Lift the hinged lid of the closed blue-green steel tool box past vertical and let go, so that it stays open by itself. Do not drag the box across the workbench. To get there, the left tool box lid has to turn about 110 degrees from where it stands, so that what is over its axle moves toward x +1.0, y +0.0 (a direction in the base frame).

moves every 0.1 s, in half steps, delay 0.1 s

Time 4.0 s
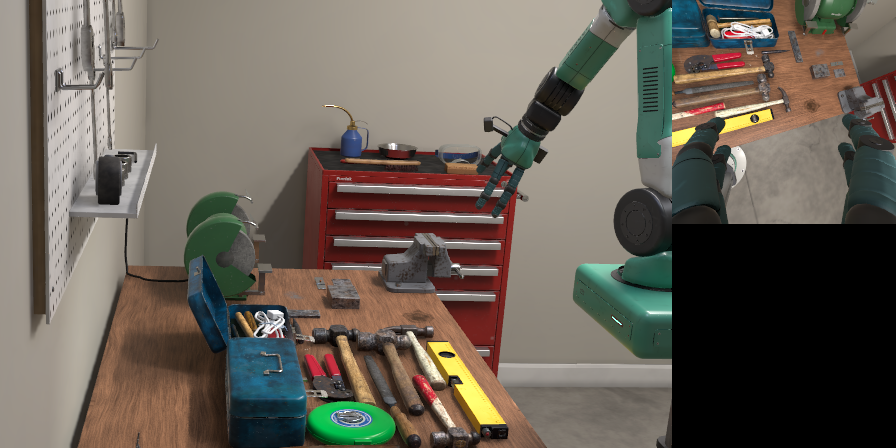C513 R582591734459585533511469594126t518426647i518574647m482574647r482426647e635487664

hold
R494506501
R484518504500502496500
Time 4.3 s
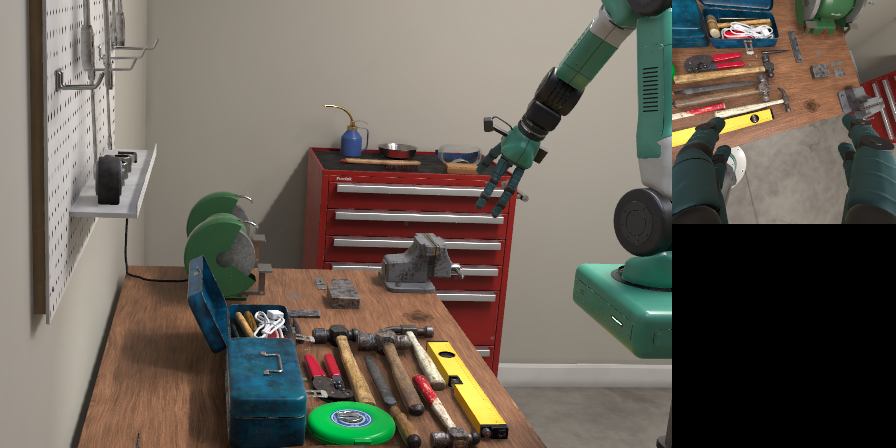C513 R582591734459585533511469594126t518426647i518574647m482574647r482426647e635487664

R465534507501504493500
R446550508503504492500
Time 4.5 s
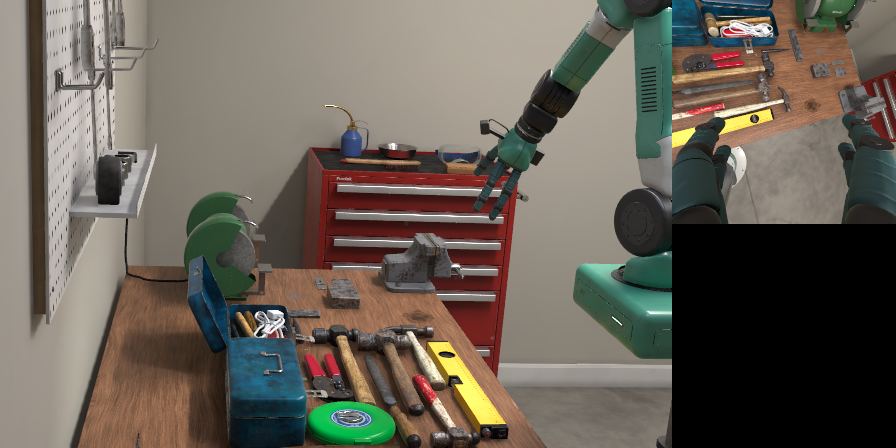C513 R580593734461586534512468594126t518426647i518574647m482574647r482426647e634488665

R425560503503502494500
R410566495504500495500
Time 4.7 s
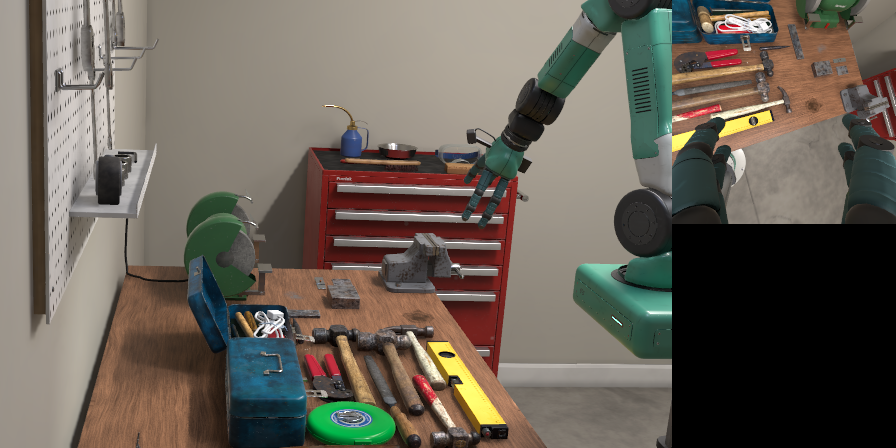C513 R574599735464587535512467594126t518426647i518574647m482574647r482426647e629489670

R402564485504498500500
R399560475505496504500
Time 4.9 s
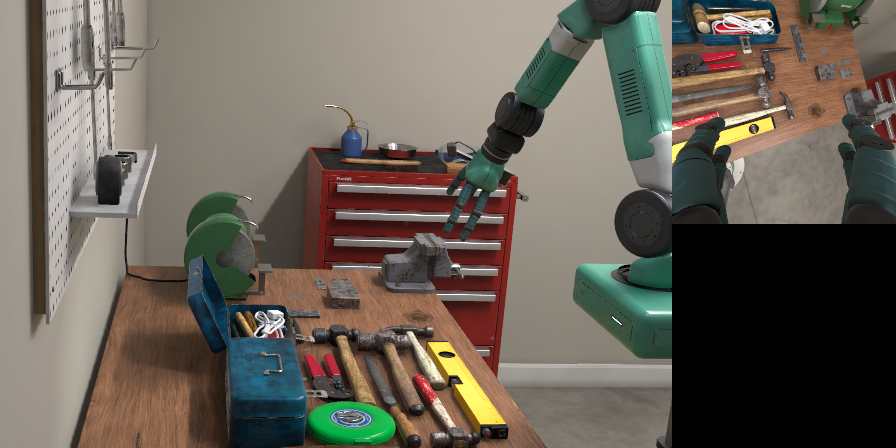C513 R565606734465586536511466593126t518426647i518574647m482574647r482426647e621492675

R398554467505494509500
R399552458502492512500
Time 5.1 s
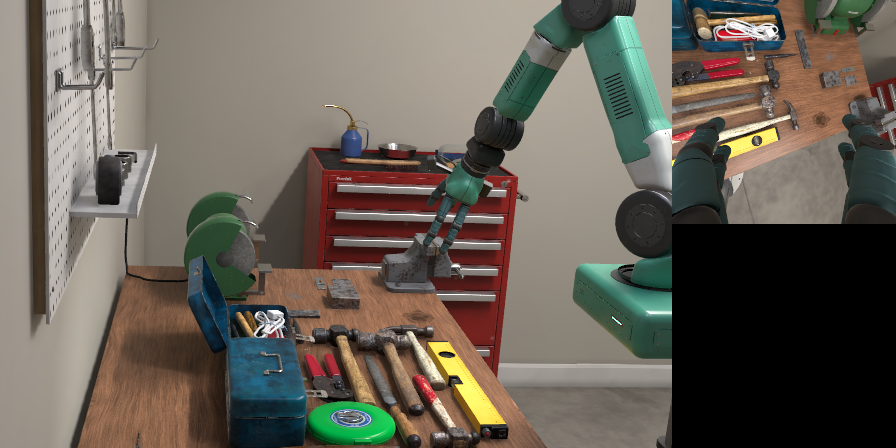C513 R558611733464586537511465593126t518426647i518574647m482574647r482426647e612496679

R403550447500490513500
R406550440498490514500
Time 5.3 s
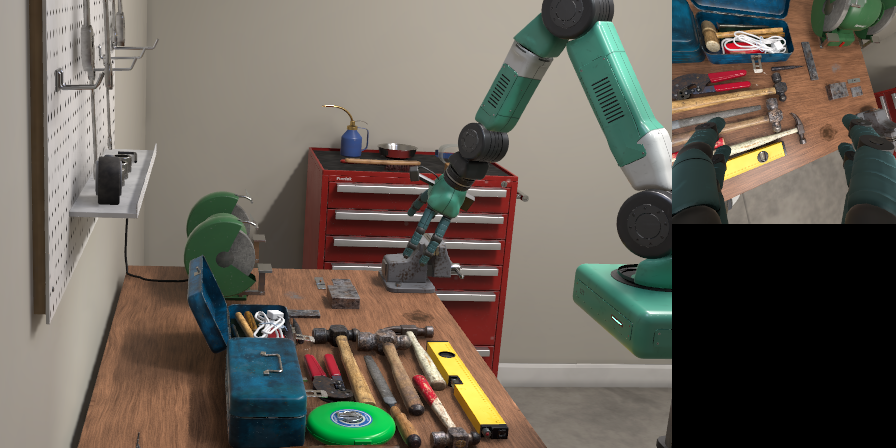C513 R548616729460584537510464593126t518426647i518574647m482574647r482426647e604499681

R411550433497490515500
R418548428492488515500
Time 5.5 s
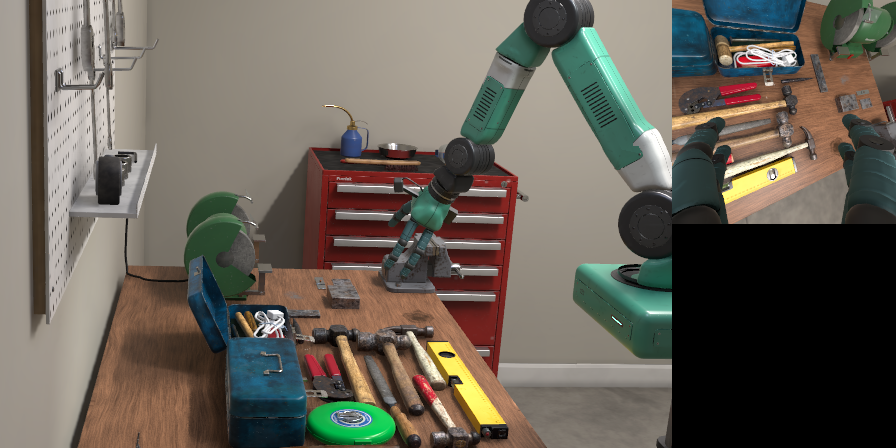C513 R536623721454582535508465593126t518426647i518574647m482574647r482426647e596503681

R423548421489488514500
R430546417489488514500
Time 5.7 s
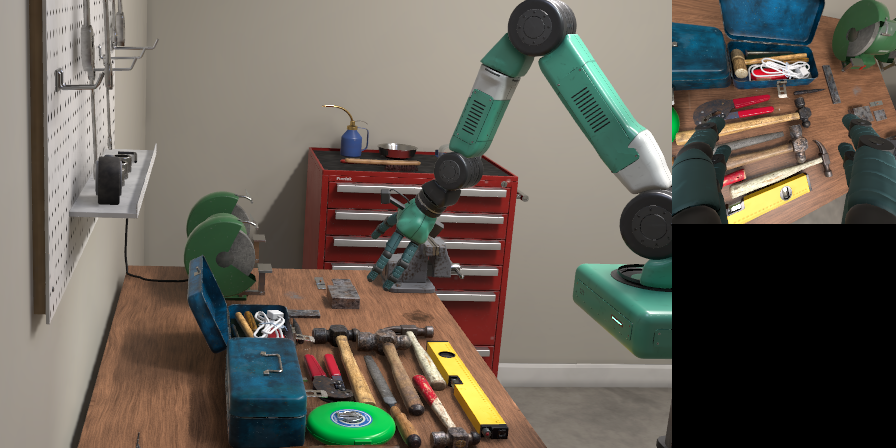C513 R527627714449580530506468595126t518426647i518574647m482574647r482426647e589507680

R436546411487488514500
R441546407484486513500
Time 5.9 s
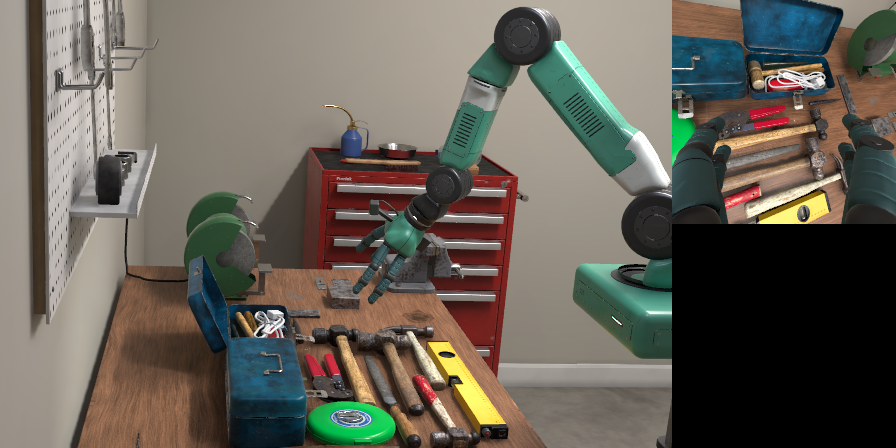C513 R520632705444579525504472596126t518426647i518574647m482574647r482426647e583512678

R448544403484486513500
R454544402481486512500
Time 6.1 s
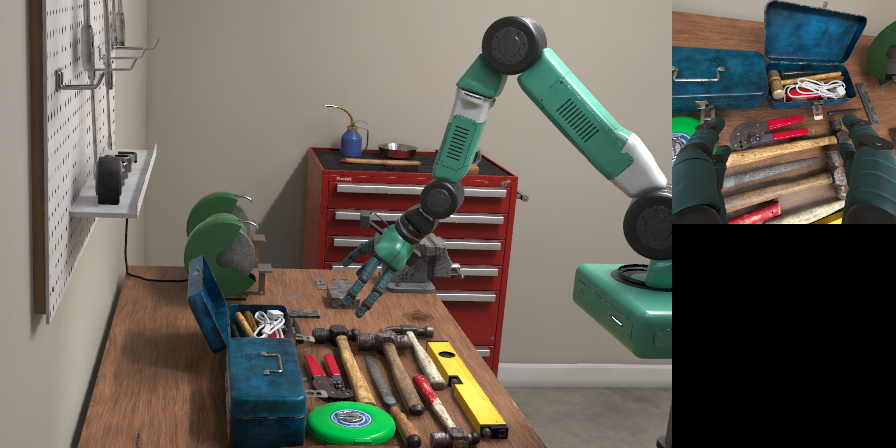C513 R514637695440578518500477597126t518426647i518574647m482574647r482426647e577516676

R462544396480486510500
R468544395480486508500
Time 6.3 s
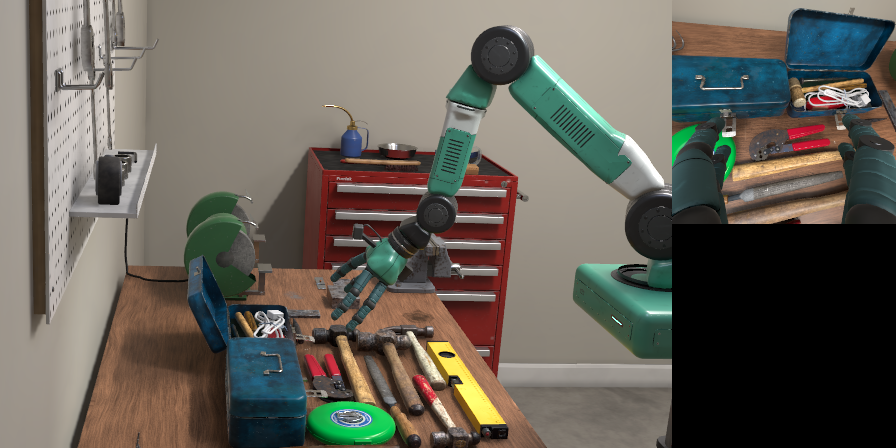C513 R511640687437576513498482598126t518426647i518574647m482574647r482426647e572520673

R475540400479488507500
R483534414480488506500
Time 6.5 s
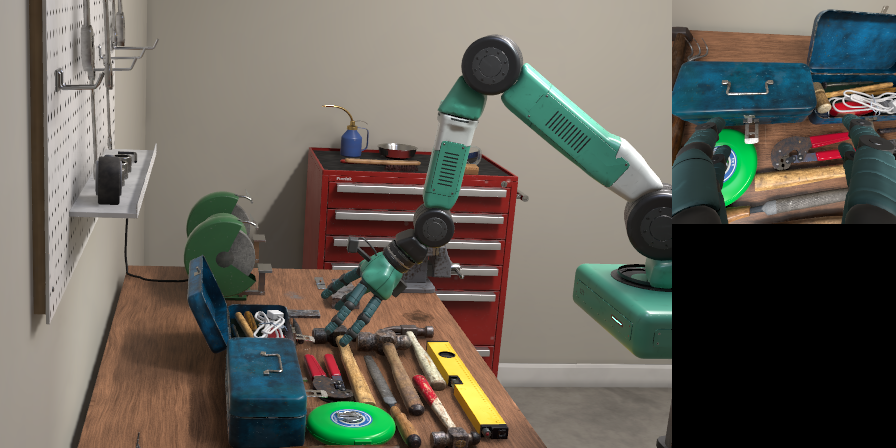C513 R507645674434575502492490599126t518426647i518574647m482574647r482426647e568524669

R489526436486490503500
R496518457489494501500
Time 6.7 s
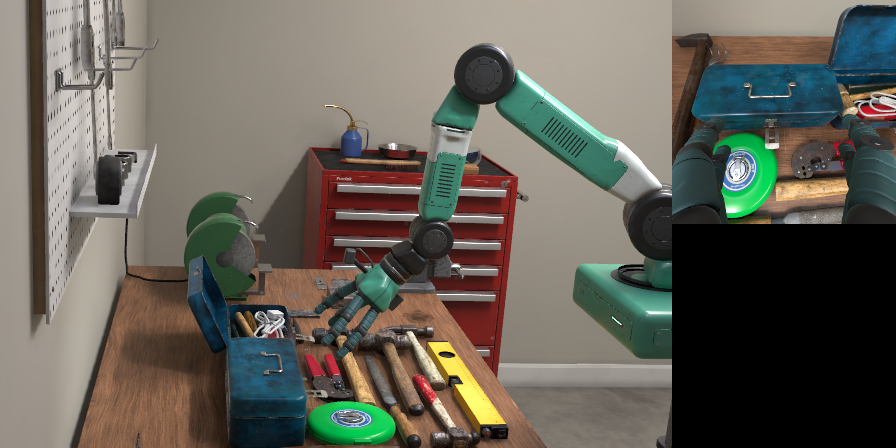C513 R505648665433574495489496599126t518426647i518574647m482574647r482426647e564528666

R499510476
hold
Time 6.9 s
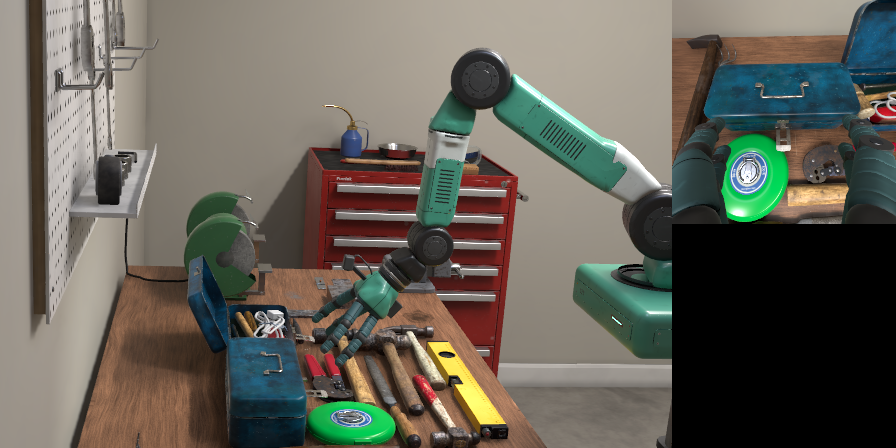C513 R505650662433573492487499599126t518426647i518574647m482574647r482426647e562530664

R501500497
hold
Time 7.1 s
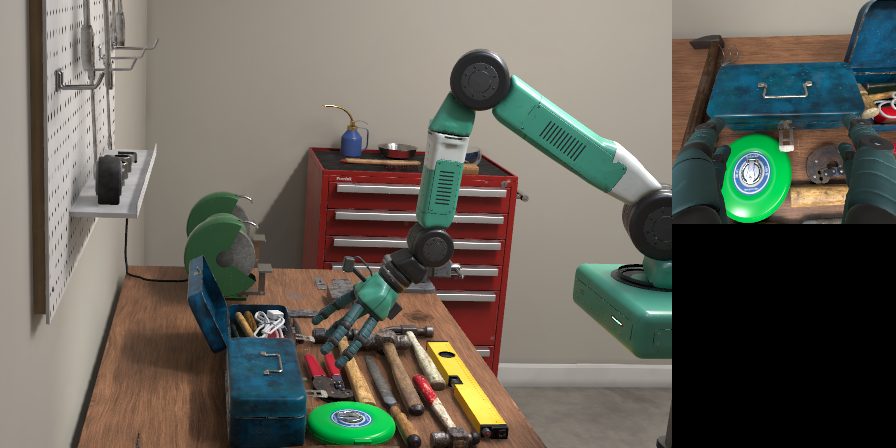C513 R505650661433573492487500599126t518426647i518574647m482574647r482426647e562530664

hold
R492530502500498496500
R483560502501498493500
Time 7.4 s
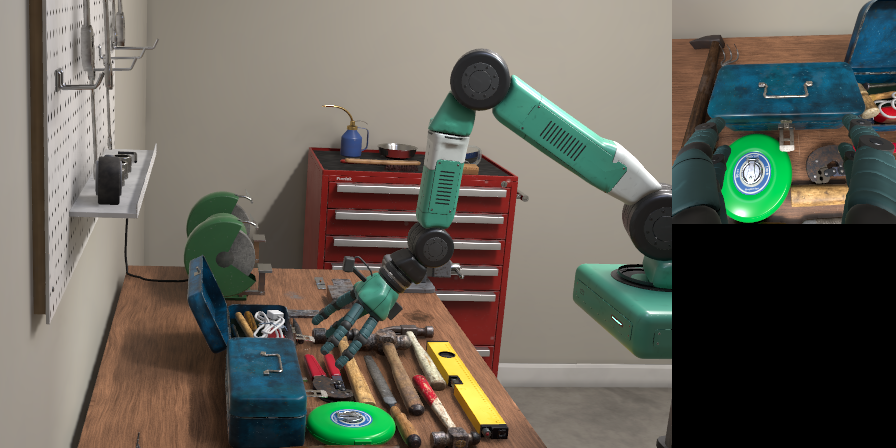C513 R505650661433573492487500599126t518426647i518574647m482574647r482426647e562530664

R479580502500500491500
R478574500500500491500
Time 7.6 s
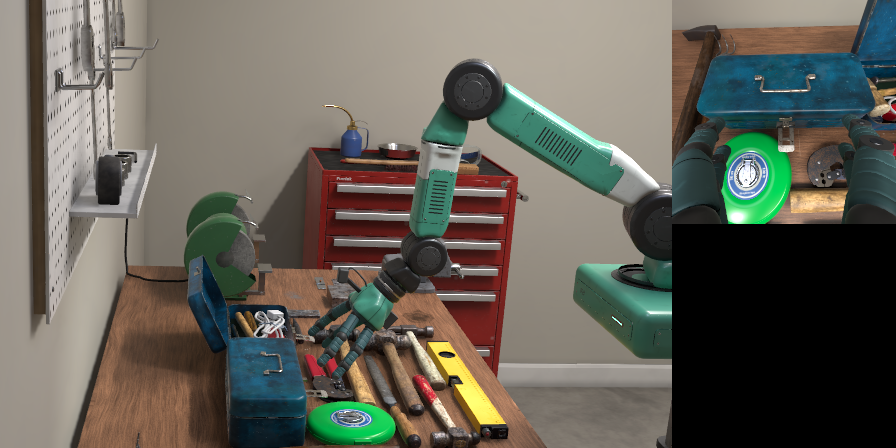C513 R503658661435576491486500599126t518426647i518574647m482574647r482426647e559535664

R481552498501500493500
R481528498502500495500
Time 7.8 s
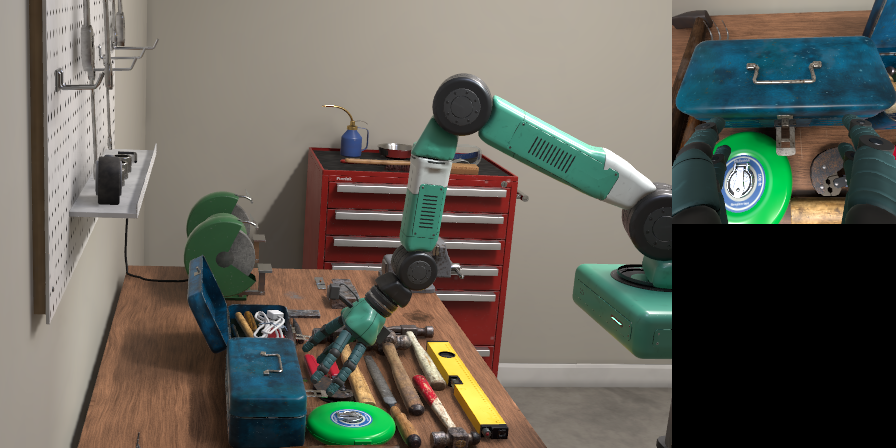C513 R501665661437578491487500599126t518426647i518574647m482574647r482426647e556541664

R486512498
R488504499
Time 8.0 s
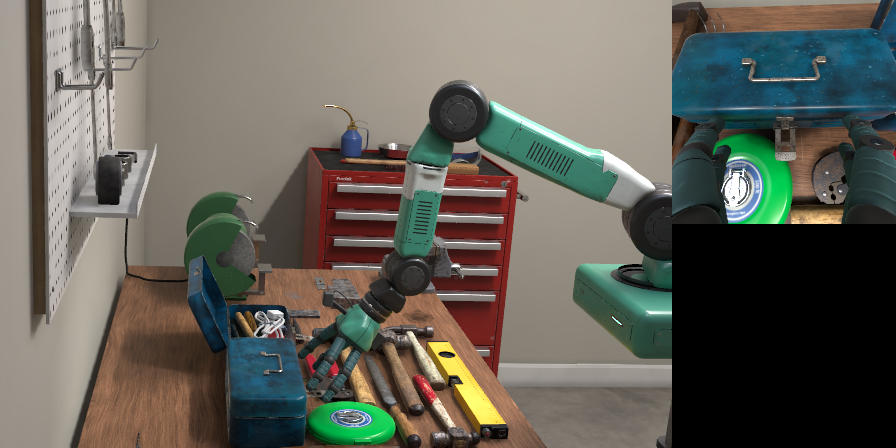C513 R499667661439578491486500599126t518426647i518574647m482574647r482426647e554544664

R488494499
R488486499499500503500
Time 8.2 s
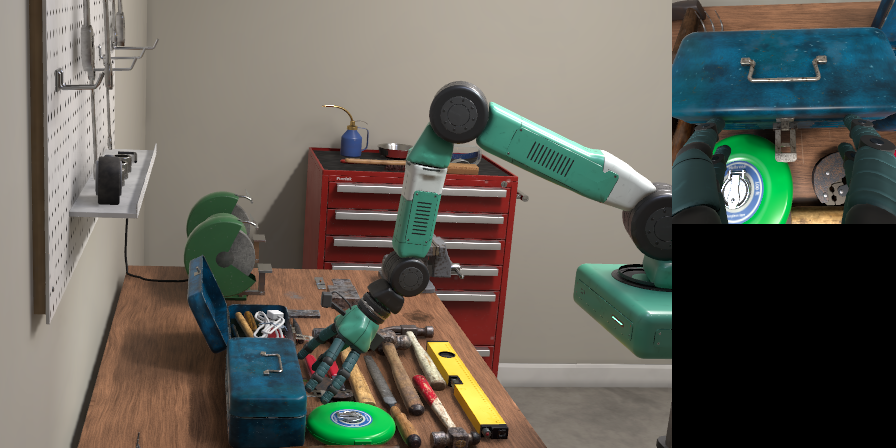C513 R499668661439579492487500599126t518426647i518575646m482574647r482426647e554545663

R484472499
R479460499498498505500
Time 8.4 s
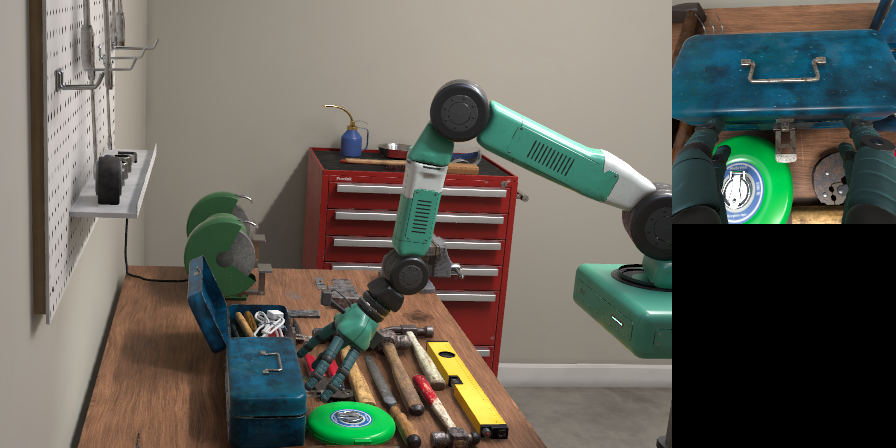C513 R499666661439579492487500599126t517426647i518575646m482574647r482426647e554544663

R471446497499498507500i500499501
R462440497499498507500t502500500
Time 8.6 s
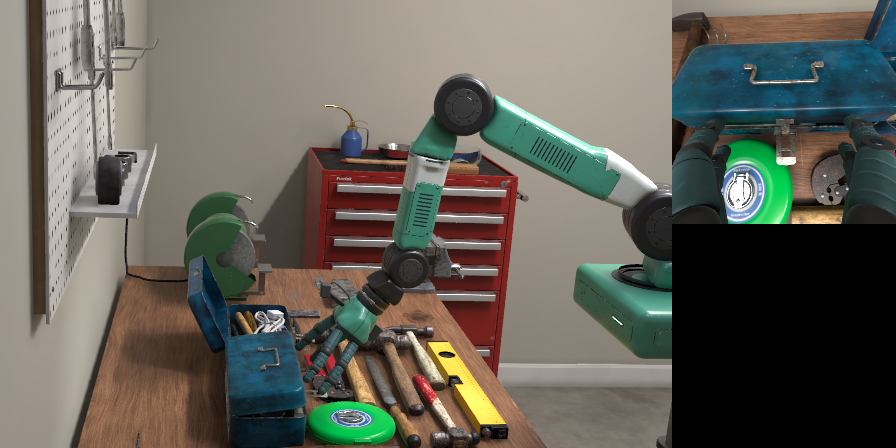C513 R497662661437578492487500599126t517426646i518575646m482574647r482426647e555541663

R453438495499498507500
R443440494499498507500i500498500
